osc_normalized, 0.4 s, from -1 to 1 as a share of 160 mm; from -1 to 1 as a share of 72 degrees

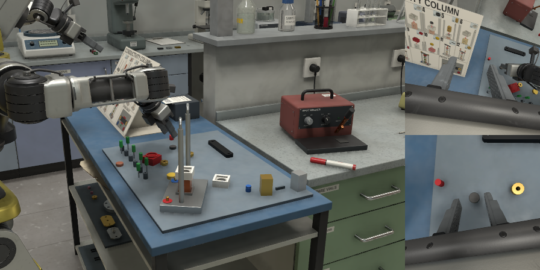R 581 3 75, 53 0 -85, 1 -100 0, 41. L 460 241 343, 78 -13 -62, -17 -98 0, 54. Base. Camera -296 -1194 607, 61 71 -34, 76 -65 0

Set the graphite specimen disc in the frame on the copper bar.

[0.059, -0.002, -0.170, 0.000, 0.000, 0.000, 0.26, 0.000, 0.000, 0.000, 0.000, 0.000, 0.000, 0.01, 0.000, 0.000, 0.000]
